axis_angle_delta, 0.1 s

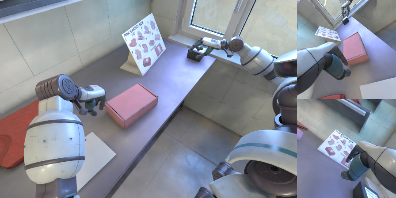R 719 -436 136, 54 24 -81, 73 36 58, 24, tips 21 27 154, 22 88 155, 9 54 93. L 715 327 155, 9 0 -100, -27 96 -3, 8, tips 21 -38 153, 24 -77 155, 8 -54 93. Camera 238 505 738, 47 -49 -73, -69 -72 4

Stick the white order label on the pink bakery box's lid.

right position: -1.3 -6.3 0.0; rotation: 0.42 -0.19 -0.89 8.2; gripper: 2.4; thumb: 0.0 0.0 0.0; index: 0.0 0.1 0.0; middle: 0.0 0.0 -0.1
left position: 0.0 0.0 0.0; rotation: 0.87 0.50 -0.06 0.1; gripper: 0.8; thumb: 0.0 0.0 0.0; index: 0.0 0.0 0.0; middle: -0.1 0.0 0.0
